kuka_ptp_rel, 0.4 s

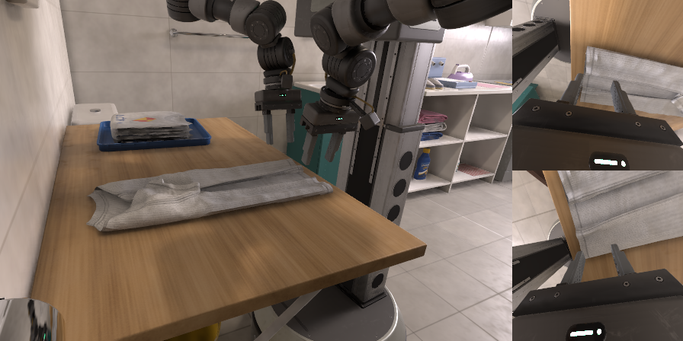R joints 76 1 -114 125 -65 -34 125, 284 2 84, 3 26 -97, 99 -13 0, 49. L joints 72 33 -110 136 -62 -32 86, 288 152 84, -3 -26 -97, 99 -13 0, 51. Torso joints 826. Base. Camera 772 652 318, -50 -78 -37, -85 53 5

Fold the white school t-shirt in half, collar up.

R: PTP_REL {A1 -0.03, A2 -0.22, A3 0.20, A4 -0.57, A5 0.14, A6 0.44, A7 -0.96}
L: PTP_REL {A1 -0.07, A2 0.36, A3 -0.04, A4 0.22, A5 0.01, A6 -0.16, A7 0.00}
SET_base({forward 0.0, left 0.0, turn_left -0.06})
